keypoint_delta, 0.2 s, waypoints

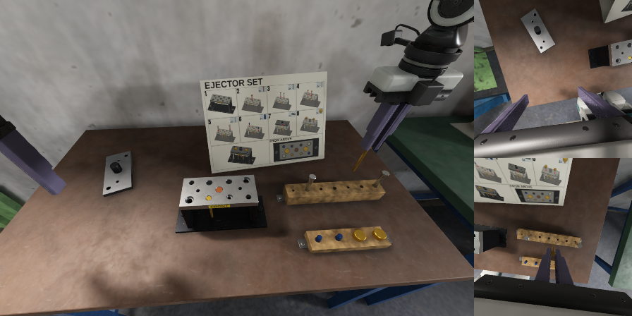R 312 288 338, 0 100 1, 100 0 7, 10. L -374 256 193, 0 100 0, 100 0 0, 128. Base. Camera 506, 0 71 71, 100 0 0

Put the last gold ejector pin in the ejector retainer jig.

R456481490510500499490500497 L500500500 B500500500
